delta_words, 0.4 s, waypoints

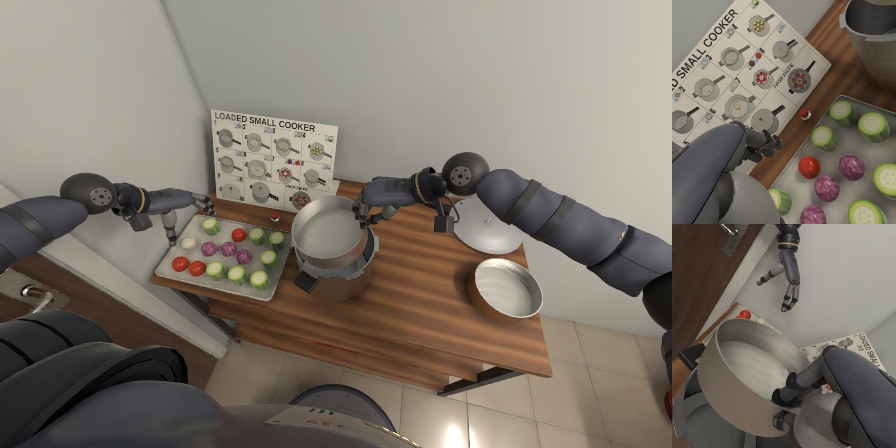R 69 470 363, -24 97 6, -94 -25 25, 0, tips 12 44 123, 24 51 126, 7 56 126, -10 43 56, -22 42 50. L -357 535 400, 0 100 0, -58 0 -82, 96, tips 15 12 123, 21 -106 124, 4 -106 125, -13 -107 122, -28 -104 102. Base. Camera 726, 0 80 61, 100 0 0

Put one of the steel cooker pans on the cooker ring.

R left 6 down 124 away 25 tipnear 3 tipright 12t516546466i491472483m497469476r500500500l501499500 L right 0 B500500500
